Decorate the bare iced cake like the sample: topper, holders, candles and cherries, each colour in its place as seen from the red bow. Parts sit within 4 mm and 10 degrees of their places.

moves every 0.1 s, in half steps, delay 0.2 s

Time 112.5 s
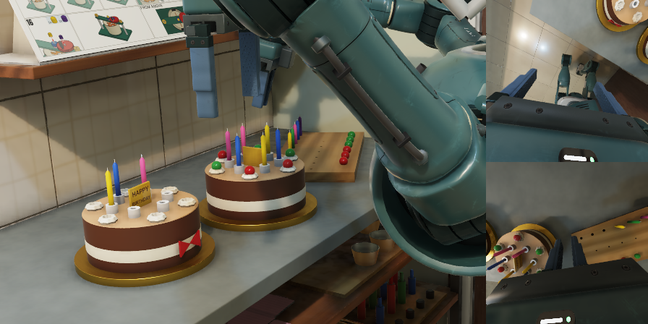C515 R503567599474596509535500594017e589531589 L492537447501600499539500592110e501498374

R540530597503504505500
R540532597502504504500
R537532596504504503500
R535534597504504503500
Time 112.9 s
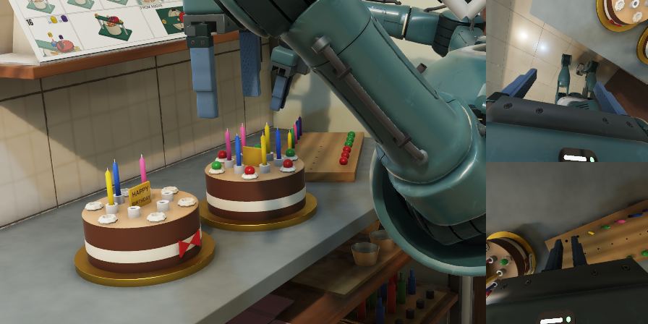C515 R513574620471595511538501592017e597537591 L492537447501600499539500592110e501498374

R534538593502504504500
R532542590502504504500
R525540577
R514530552501502502500e482496500
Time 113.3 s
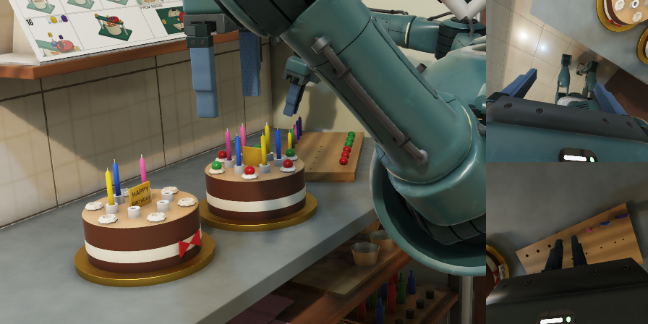C515 R521582641470594513541500591017e598541591 L492537447500600499539500592110e501498374

R506516528e488492499
R503506514e494500501
hold
hold
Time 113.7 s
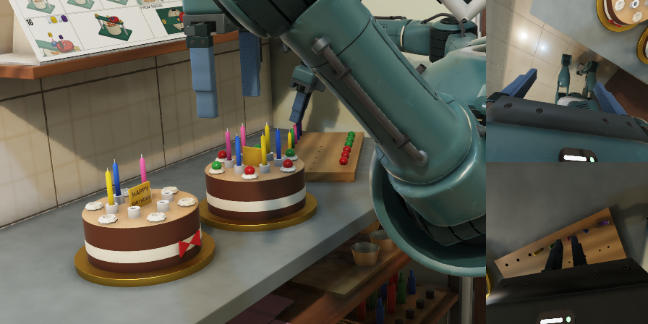C515 R524587651469594514542500591017e595541591 L492537447500600499539500592110e501498375

hold
hold
hold
R496514502
R495528503
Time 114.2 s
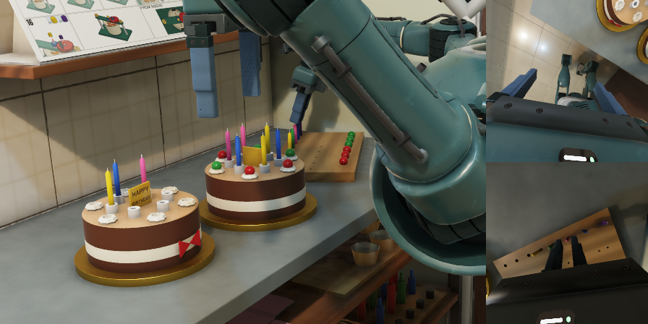C515 R524587651469594514542500591017e595541591 L492537447500600499539501592110e501498374

R493534504
R492530502
R496518500
hold
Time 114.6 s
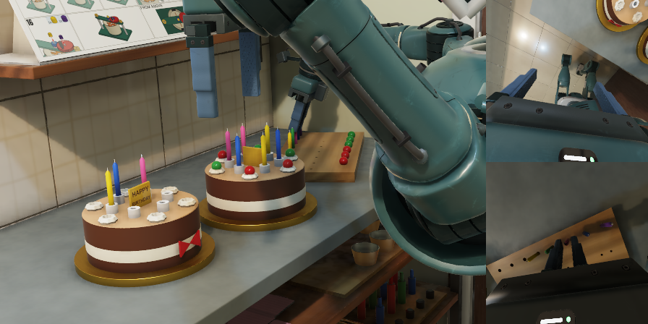C515 R523593652469594514542500591017e594542592 L492537447500600499539501592110e501498374

hold
R500498500500502500497
R498500501
R498502501500500500497
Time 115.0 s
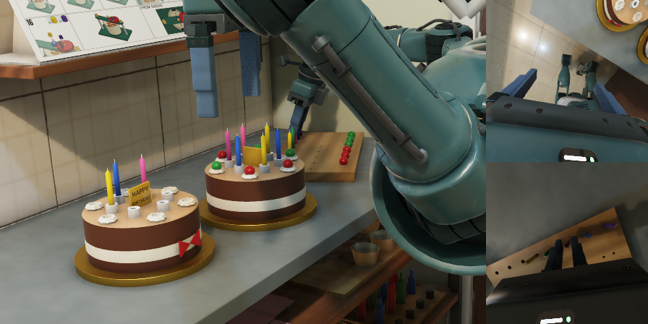C515 R522595652469594514542500591017e593543592 L492537447500600499539501592110e501498374

hold
R500500500500500500497
hold
R500500500502500499497
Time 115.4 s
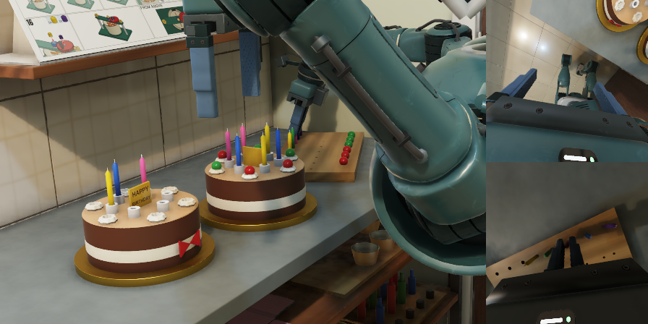C515 R522595652469594514542500591008e593543592 L492537447500600499539501592110e501498374

hold
R500500500500500500500
hold
hold
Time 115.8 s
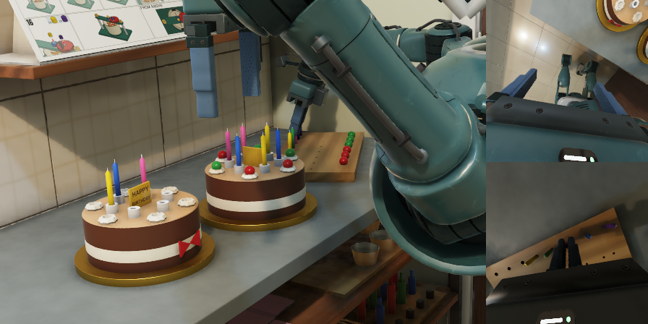C515 R522595652469594515542499591006e593543592 L492537447500600499539501592110e501498374

R500480500
R501458497
R505434484
R507418467
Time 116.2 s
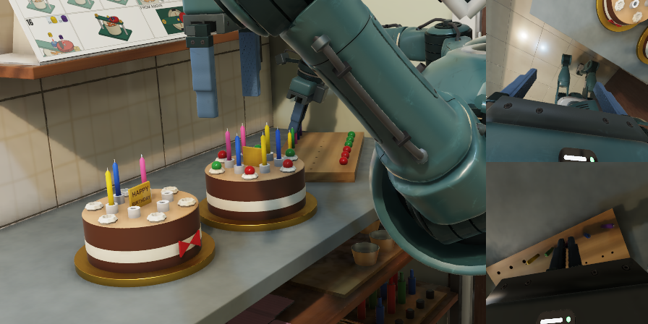C515 R522592652469594515542500591006e593543592 L492537447501600499539501592110e501498374

R509418443
R505428425
R499438412e537496494
R493446406e528494494
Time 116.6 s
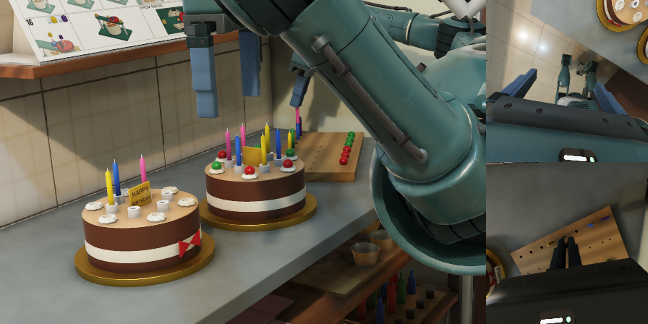C515 R523575643469594515542500591006e598540591 L492537447501600499539501592110e501498374

R486454401e516494496
R479460400e505492497
R472464400e490482498
R467468400
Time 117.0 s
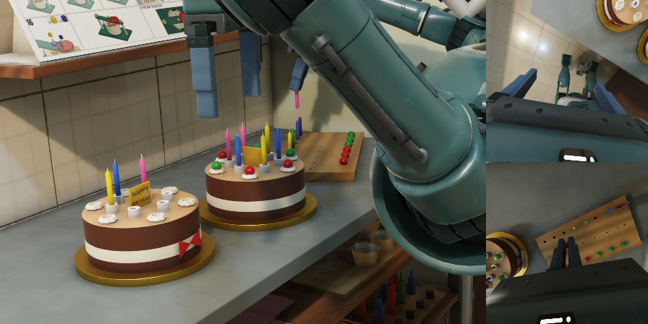C515 R521564622469594515543499590006e604539590 L492537447501600499539501592110e501498374

R461472401
R457476403
R451480404
R448484406e452456491
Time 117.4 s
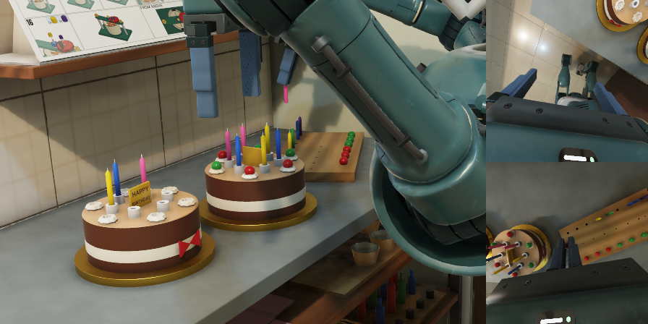C515 R514557601469594515543499590006e601535590 L492537447501600499539501592110e501498374

R443488406e448452487
R441488407e439456483
R438494408e432460479
R437496411e431462476
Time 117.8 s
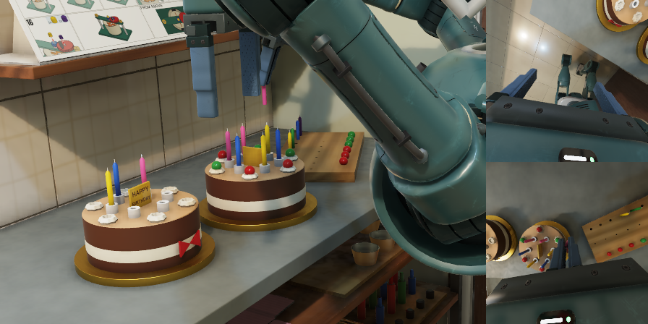C515 R502553580469594515543499590006e590526588 L492537447500600499539501592110e501498374

R435500412e426464471
R434504413e425468465
R434508413e422472460
R434512415e423478457
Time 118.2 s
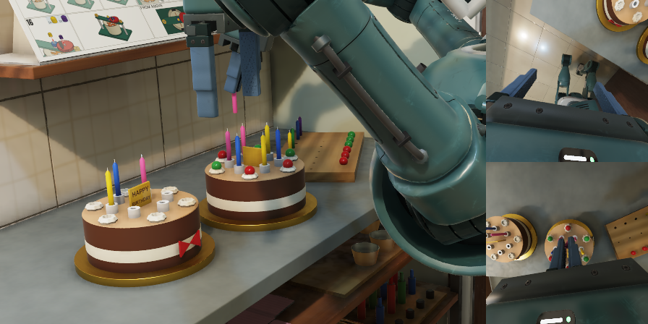C515 R488553561469594515543499590006e574517582 L492537447500600499539501592110e501498375

R436518414e426484453
R439522415e425490449
R442528413e429496447
R449534412e432500445
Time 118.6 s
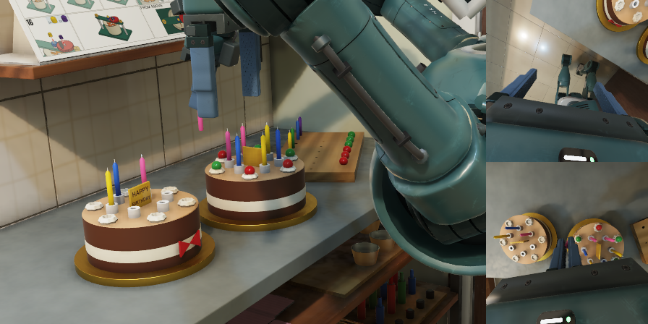C515 R474556542470594515543499590006e557512573 L492537447500600499539501592110e501498374

R459544411e441504448
R471548416
R484540436
R495526460
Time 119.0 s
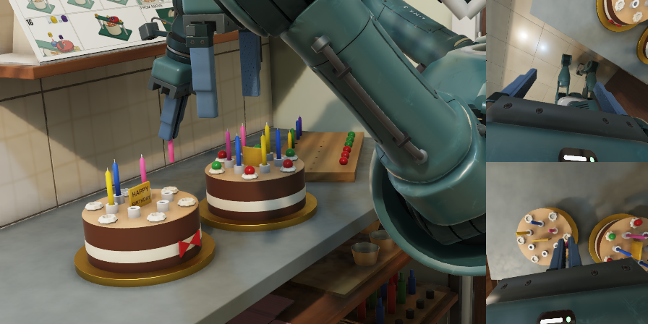C515 R464564522470594515543499590006e542512561 L492537447500600499539501592110e501498375

R499514480
R500506491
hold
hold
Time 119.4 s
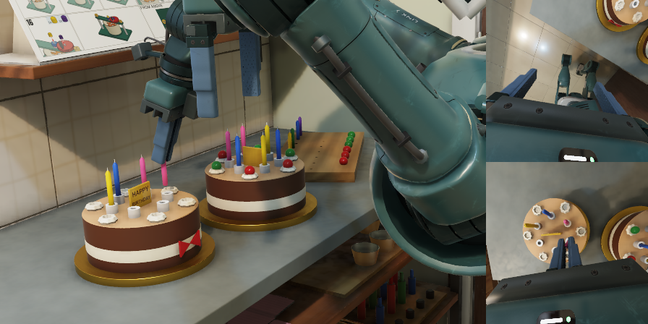C515 R462569515469594515543500590006e536513555 L492537447500600499539501592110e501498375

hold
R503508501
R504516498
R502518499
R500516500
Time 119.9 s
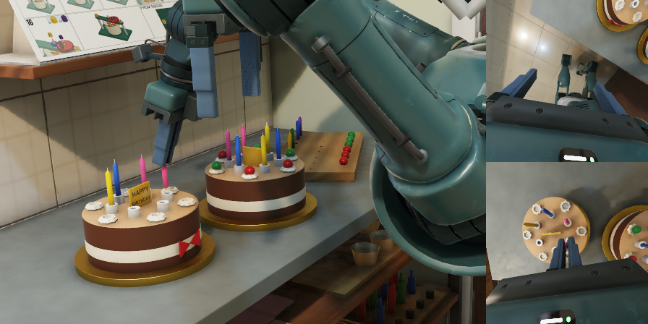C515 R462571514469594515542500591006e536514555 L492537447500600499539501592110e501498374

R500514500
R500512500
hold
hold
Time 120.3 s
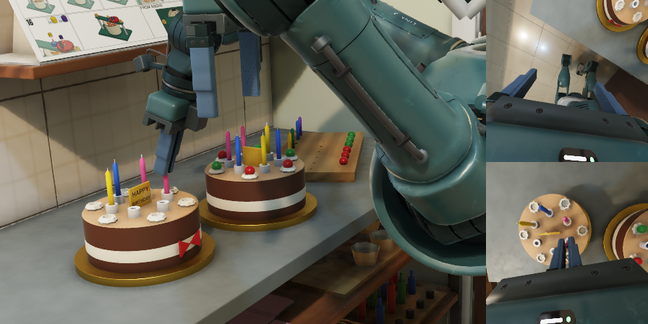C515 R463574514469594515543500591006e535515556 L492537447500600499539501592110e501498374

hold
R500500500500498500510
hold
hold
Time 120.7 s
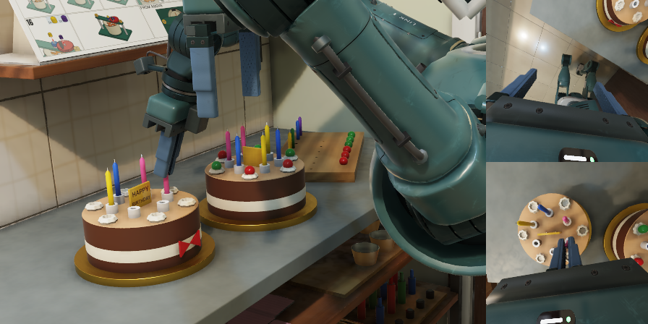C515 R463575514469594515542500591007e535515556 L492537447500600499539501592110e501498374

hold
R500490500
R500472500
R501448506e514476497
R503428519e522470499
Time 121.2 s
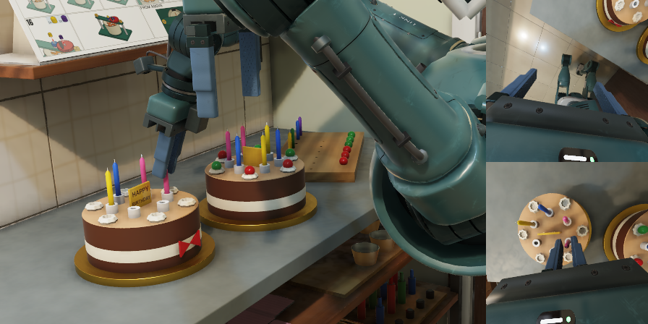C515 R463574514469594514542500591016e535515556 L492537447501600499539501592110e501498374

R513428541
R523446569
R533470591
R540488601e563506564
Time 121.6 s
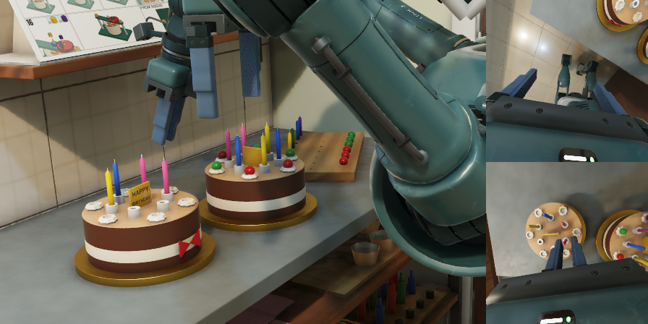C515 R464560519469594514542500591016e540510557 L492537447501600499539500592110e501498374

R543498602e569510561
R544506601
R544512601500502500500
R544514601
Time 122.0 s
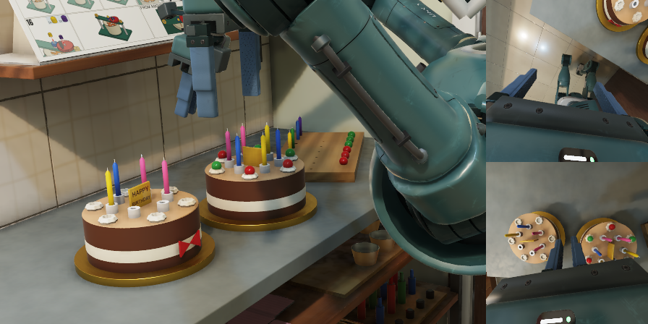C515 R472556539469594514542500591016e553511570 L492537447500600499539500592110e501498374

R546516600501500502500e571530544
R546520600e570530538
R545520598503500501500e567534532
R544522599e562538528
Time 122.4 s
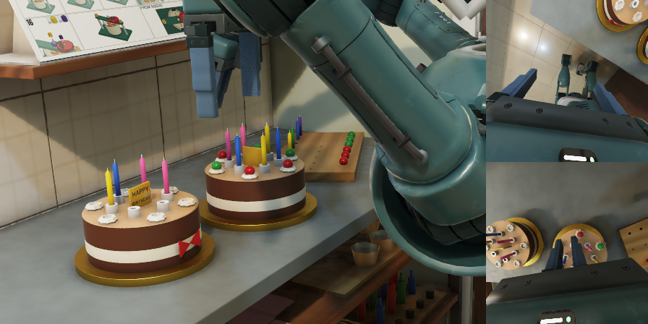C515 R482559561468594514542501591016e568518581 L492537447501600499539500592110e501498374

R544522599501500502500e560538523
R545522598501502502500e559536518
R545524598501502502500
R545524598501500502500
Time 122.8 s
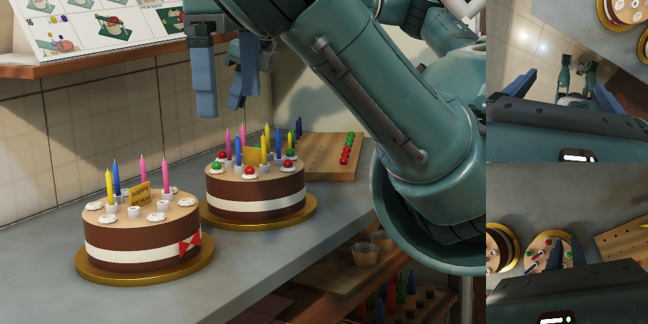C515 R492564583467593515542500591016e583527588 L492537447501600499539500592110e501498374

R544526599501500502500
R543526597504500503500
R543528597
R544528596e530520500
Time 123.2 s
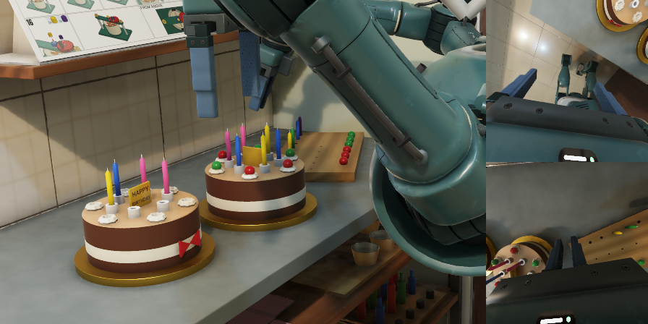C515 R502569604465593515542501591016e594535590 L492537447501600499539500592110e501498374

R544530596501502502500e521512500
R543530597
R541532598501500502500
R541532598
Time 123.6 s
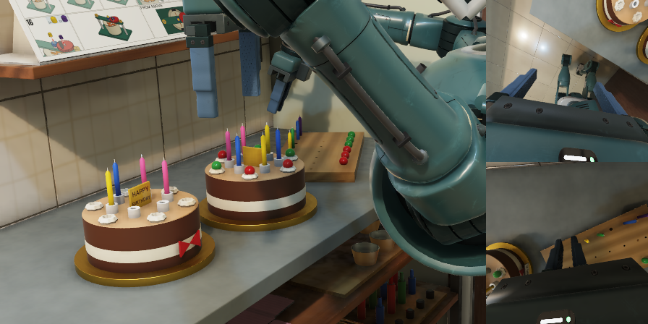C515 R511576626464592516542500591016e600540591 L492537447500600499539500592110e501498374

R539532595
R538532593503500501500
R531528581
R521520557
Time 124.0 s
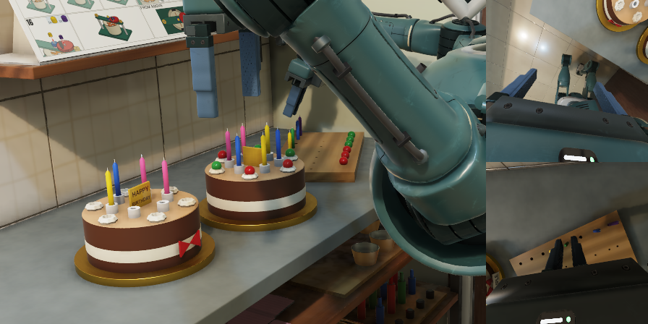C515 R521583647463592516542501591016e599542591 L492537447500600499539501592110e501498374

R511510533
R504504516
R501502506
hold
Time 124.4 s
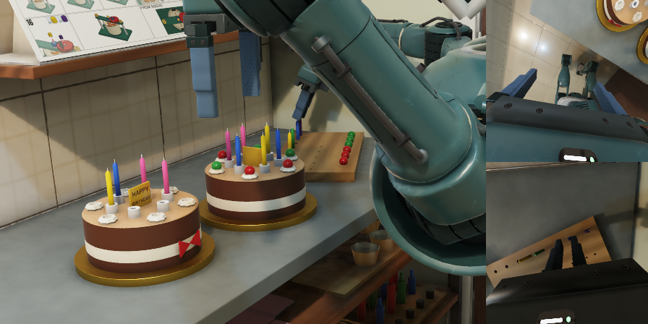C515 R526587660463591517542500591016e592543592 L492537447500600499539501592110e501498374

hold
R498514501
R495528503
R491534505e488502499
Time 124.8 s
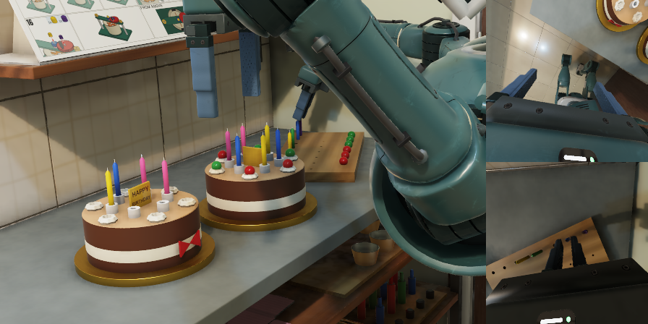C515 R526588661463591517542500591016e592543592 L492537447500600499539501592110e501498374

R491530505
R495518503
hold
hold
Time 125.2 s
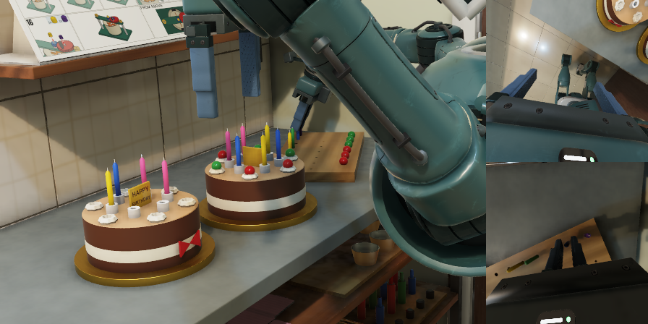C515 R524595662463591517542500591016e589544592 L492537447501600499539501592110e501498375

R500498500500500500497
R500500500
R500500500500500500497
hold
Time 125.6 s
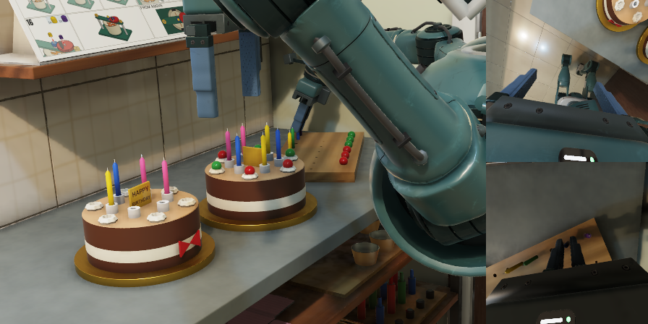C515 R524595662463591517542500591013e589544592 L492537447500600499539501592110e501498375

R500500500500500500497
hold
hold
hold
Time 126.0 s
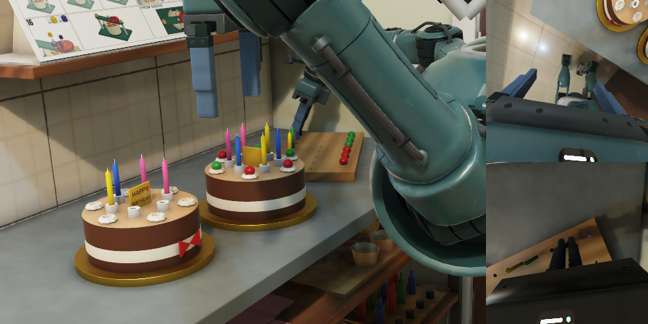C515 R524595662463591517542500591007e589544592 L492537447500600499539501592110e501498375

R500500500500500500497
hold
hold
R500484500
R499466498
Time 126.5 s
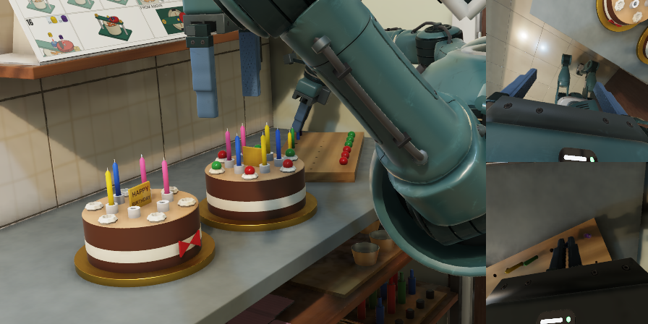C515 R524595662463591517542500591006e589544592 L492537447500600499539501592110e501498374

R495462491
R486470478
R470476452
R458478429
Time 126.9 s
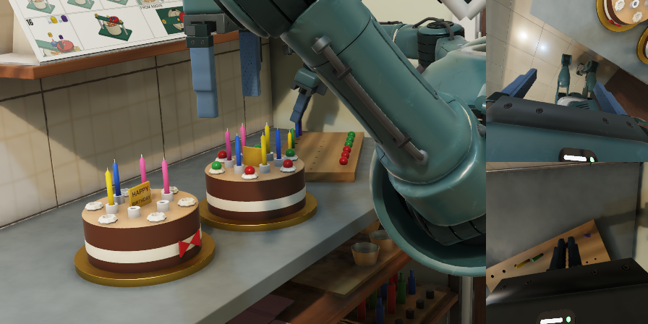C515 R524589660463591517542500591006e589542592 L492537447500600499539501592110e501498374

R450480414
R447482408e514488497
R448482406
R449480407
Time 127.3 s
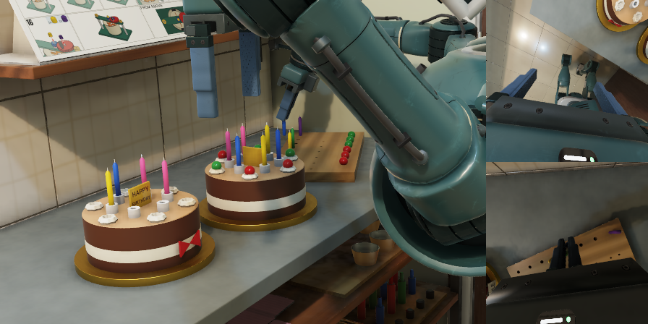C515 R514584645463591518542499591006e595541591 L492537447501600499539501592110e501498375

R450480406
R450480406
R452478405e476476497
R452476405
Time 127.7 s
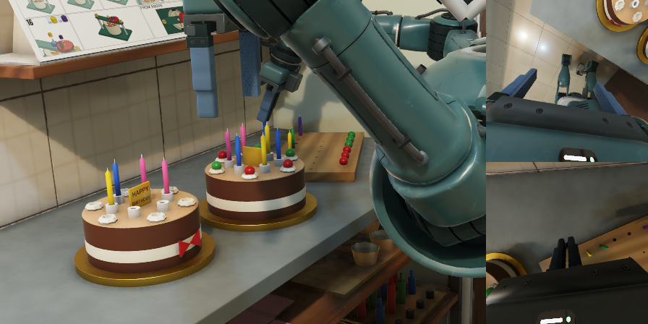C515 R503580624463591518542499591006e594539591 L492537447501600499539501592110e501498375

R452474405
R454476404
R454474404
R456474404e453462484
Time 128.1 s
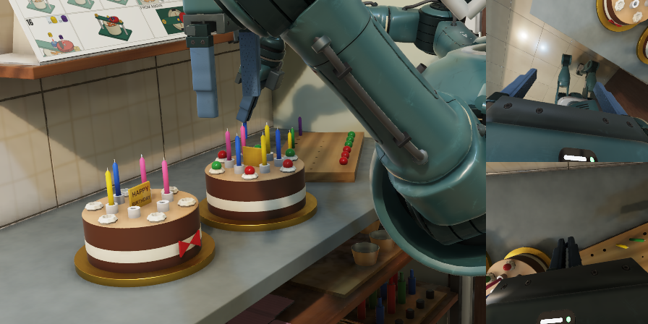C515 R492575604463591518542500591006e588533590 L492537447500600499539501592110e501498374

R456474404
R458474404
R458476404
R457476403e443464469
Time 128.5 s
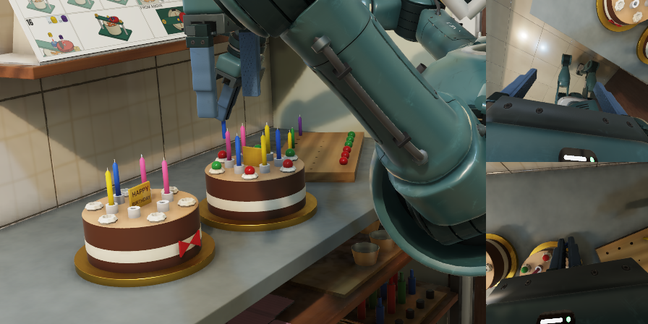C515 R483569583463591518542499591006e578526587 L492537447500600499539501592110e501498375

R458478400e440464464
R461478401e441468461
R461480401e441470457
R461482401e440472450
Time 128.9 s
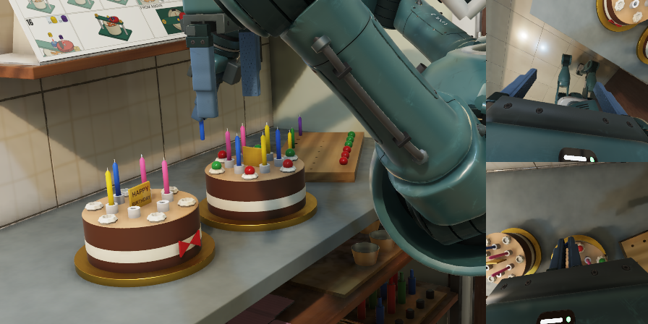C515 R473564561463591518542500591006e565519580 L492537447500600499539501592110e501498375

R462488398e441476448
R465492399e441480443
R466498398e443484440
R466504398e443490435
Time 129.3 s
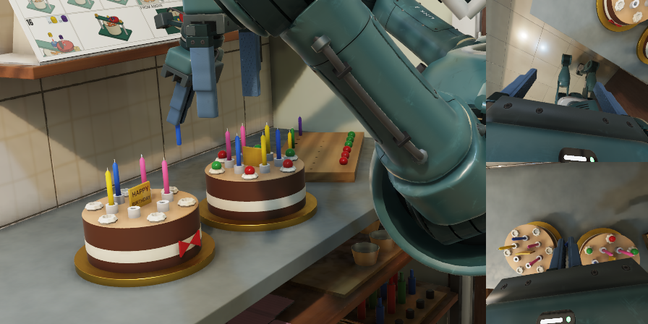C515 R465560539463591518542500591006e551513570 L492537447500600499539501592110e501498375

R466512398e444496432
R467520400e446502432
R471528402e450508431
R475534409e455512436
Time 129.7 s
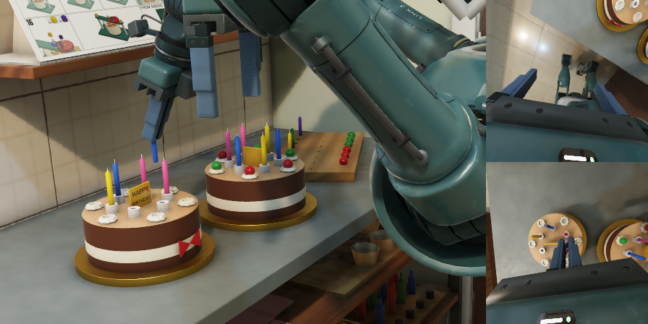C515 R458562517464591518542499591006e538510555 L492537447500600499539501592110e501498375

R481532433e468512452
R487522459
R494514480
R498506492
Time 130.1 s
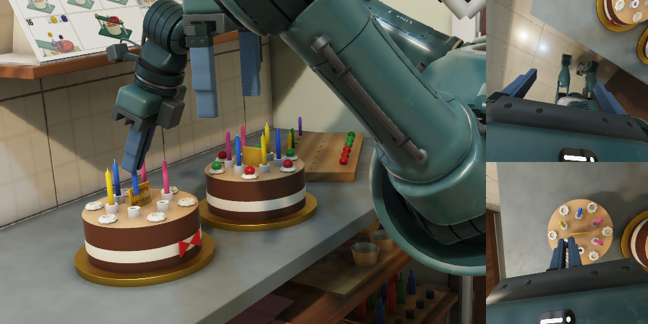C515 R453569500463591518542499591006e528512542 L492537447500600499539501592110e501498374

hold
hold
R500506500
R498514501
R498518501
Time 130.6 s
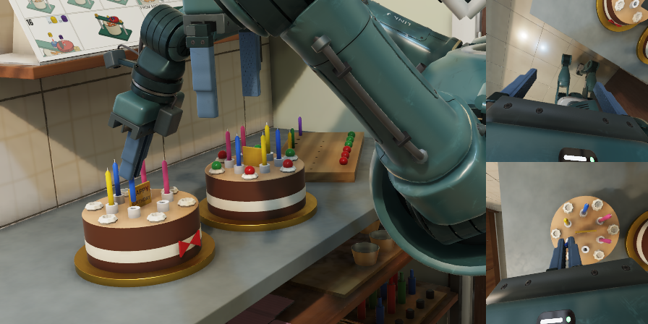C515 R452570498463591517542500591006e527513539 L492537447500600499539501592110e501498374

R500516500
R500514500
R498512501
R500508500
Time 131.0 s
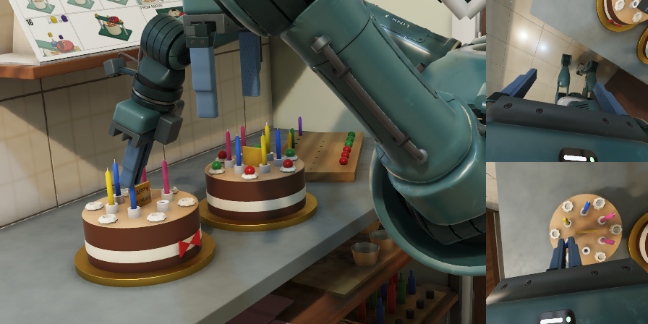C515 R452573498463591517542500591006e526515540 L492537447501600499539501592110e501498374

hold
hold
hold
R500500500498500501510
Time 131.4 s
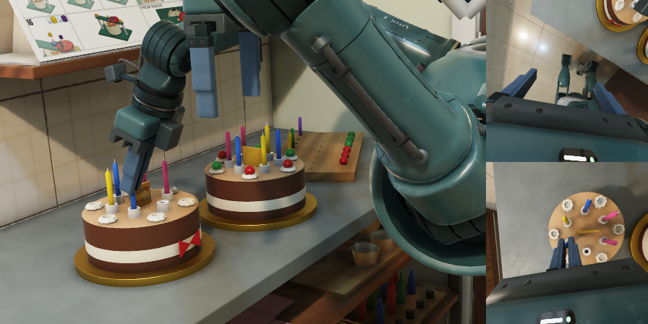C515 R452575498463591517542500591006e526516540 L492537447500600499539501592110e501498374

hold
R501500502500500500500
hold
R500488500
R500470500
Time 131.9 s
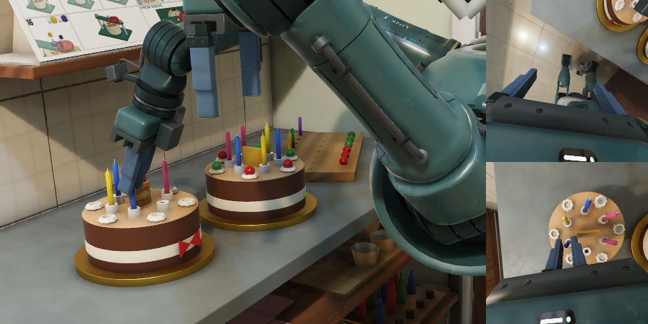C515 R452575498463591517542500591016e526516540 L492537447500600499539501592110e501498374

R502446504
R506424515e521468500
R517422536
R532440565
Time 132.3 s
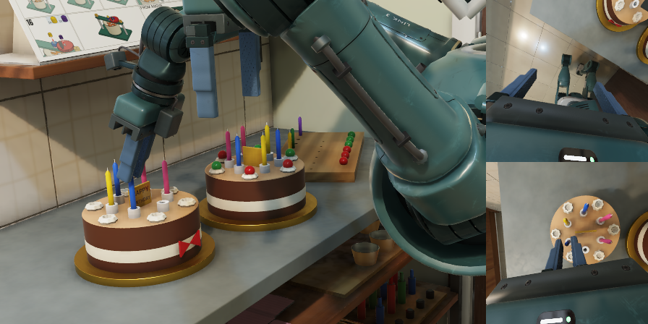C515 R452569499463591517542500591016e527514540 L492537447501600499539501592110e501498374

R542464588
R548482599e561492581
R549494601e564498579
R549502601498502496500e563508573
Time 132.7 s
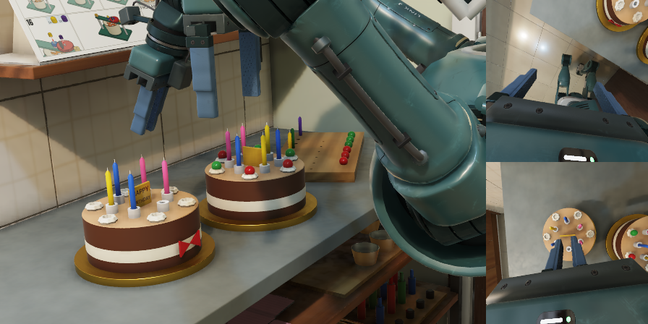C515 R458555511463591517542500591016e536508550 L492537447501600499539500592110e501498374

R550506603499506494500e563516568
R550510603499506494500e562520562
R549512601496506493500e562522558
R550516603496508493500e561526551
